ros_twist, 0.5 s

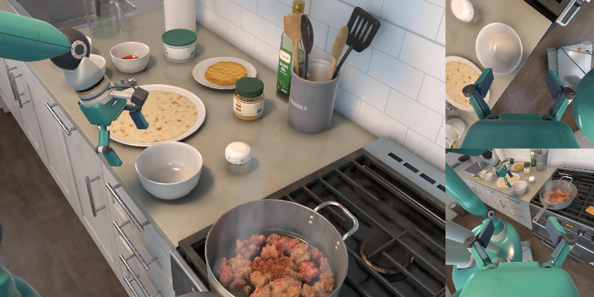R 293 -64 389, 5 92 -39, 98 -12 -16, 96. L 252 469 167, 35 9 -93, -22 -96 -17, 96. Camera 558 -259 773, -13 77 -62, 99 17 1

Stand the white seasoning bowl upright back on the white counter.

finished: true
